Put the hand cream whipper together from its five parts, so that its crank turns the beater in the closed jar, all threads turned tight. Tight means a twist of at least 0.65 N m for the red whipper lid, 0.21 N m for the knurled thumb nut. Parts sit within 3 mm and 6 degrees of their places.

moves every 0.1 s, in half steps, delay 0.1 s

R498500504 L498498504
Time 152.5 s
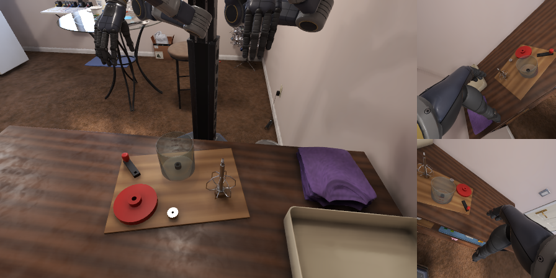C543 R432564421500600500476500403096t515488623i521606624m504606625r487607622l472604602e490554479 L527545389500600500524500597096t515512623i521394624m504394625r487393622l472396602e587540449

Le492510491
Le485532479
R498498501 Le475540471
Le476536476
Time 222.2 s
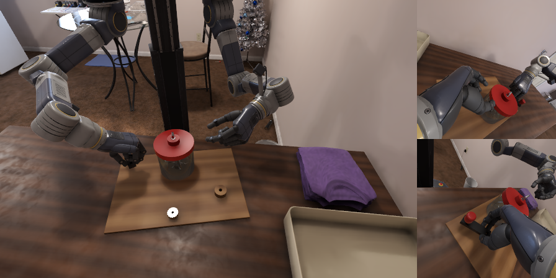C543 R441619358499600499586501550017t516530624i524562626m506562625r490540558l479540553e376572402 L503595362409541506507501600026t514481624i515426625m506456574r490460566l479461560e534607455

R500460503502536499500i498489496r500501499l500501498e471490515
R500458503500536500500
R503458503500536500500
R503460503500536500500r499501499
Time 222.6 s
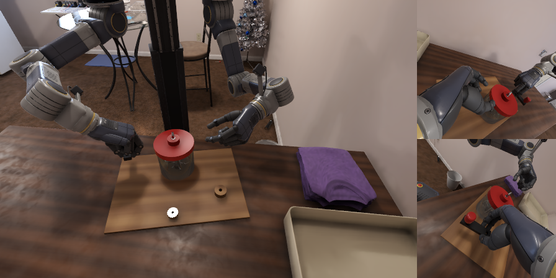C543 R441611358499600500597501524017t516530624i524562625m506562625r490541557l478541551e368569406 L503595362409541506507501600026t514481624i515426625m506456574r490460566l479461560e535607455

R503460503500536500500
R503460503499536498500e478478511
R505462503499536498500e481480511
R507464505500536500500e485478507
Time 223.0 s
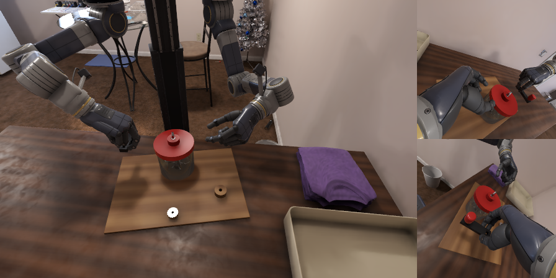C543 R442602358500600500600500496017t515530624i524562625m506562625r490542556l478541551e363566409 L503595362409541506507501600026t514481624i515426625m506456574r490460566l479461560e535607455

R510468505502536499500
R511470504500536500500
R514472504500536500500
R517474504500536500500
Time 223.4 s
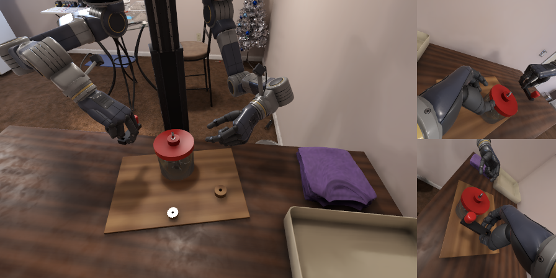C543 R444595359500600500595500469017t515530624i524562625m506562625r490542556l478541551e359561411 L502595362409541506507501600026t514481624i515426625m506456574r490460566l479461560e535607455

R521476506500536500500
R522478507500536500500e502462493
R525482508500536500500
R526484506500536500500
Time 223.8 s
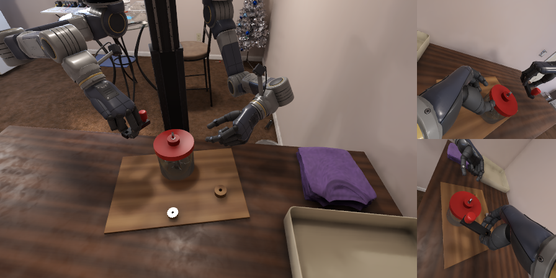C543 R448590359500600500582500443017t515530624i524562625m506562625r490542556l478541551e359554410 L502595362409541506507501600026t514481624i515426625m506456574r490460566l479461560e535607455

R529486506500536500500
R532488507500536500500
R533490508499536498500
R536492508499536498500
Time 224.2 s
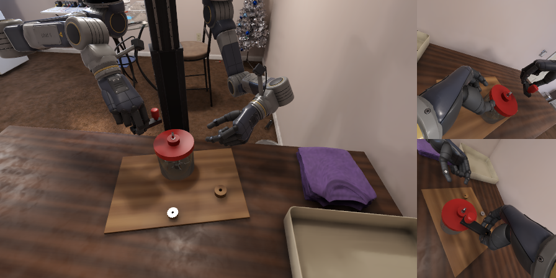C543 R456587360500600500561500421017t515530624i524562625m506562625r490542556l478541551e365546405 L503595362409541506507501600026t514481624i515426625m506456574r490460566l479461560e535607455

R536494508500536500500
R539496509500536500500e555472469
R541496507500536500500e561472469
R539496509500538500500e565476471
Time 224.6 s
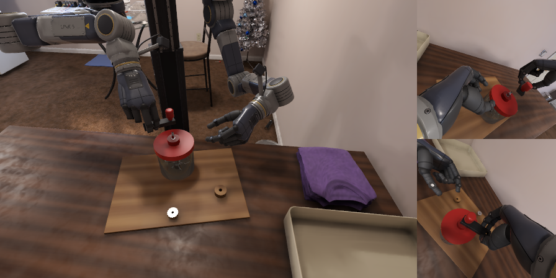C543 R463587362500600500540500408017t515530624i524562625m506562625r490542556l478541551e373541401 L503595362409541506507501600026t514481624i515426625m506456574r490460566l479461560e535607455

R539496509500538500500
R539496509500536500500
R538496507500534500500
R536496508500534500500
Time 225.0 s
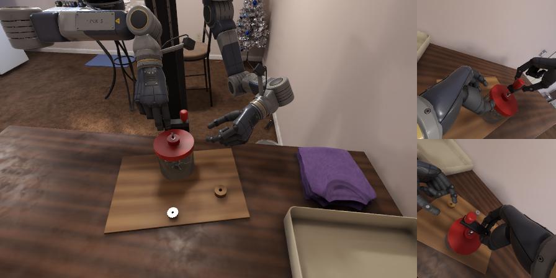C543 R473586363500600500510500400017t515530624i524562625m506562625r490542556l478541551e391537394 L503595362409541506507501600026t514481624i515426625m506456574r490460566l479461560e535607455

R531494508500528500500
R518492506498520501500e540488495
R507492505498510501500
R500494503500504500500
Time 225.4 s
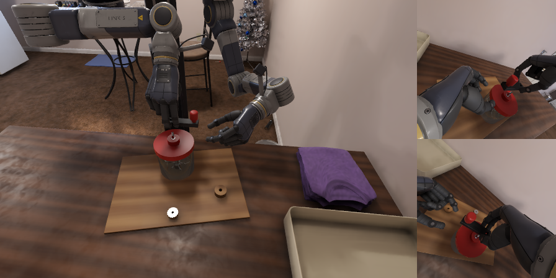C543 R478585364500600500494500400017t515530624i524562625m506562625r490542556l478541551e400535392 L503595362409541506507501600026t514481624i515426625m506456574r490460566l479461560e535607455

R498498501
hold
hold
hold
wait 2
